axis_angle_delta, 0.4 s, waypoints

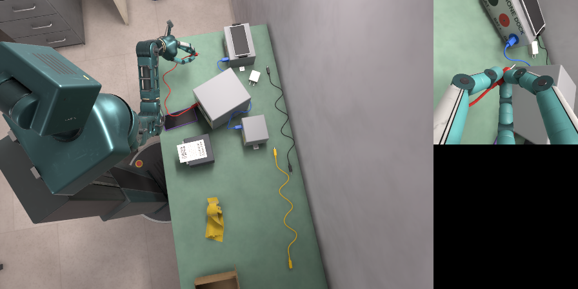R 464 264 138, 69 -36 -63, -12 -91 40, 6, tips 0 -13 155, 5 3 151, -12 7 155. Base. Camera 177 -294 1253, 12 16 -98, 80 -60 0

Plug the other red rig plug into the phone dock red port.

position: 9.9 0.0 -7.9; rotation: 0.62 0.78 -0.06 5.7; gripper: 0.0; thumb: 0.0 0.6 -0.2; index: 0.0 0.0 0.0; middle: 0.8 -0.4 -0.3
base: 0.0 0.0 0.0
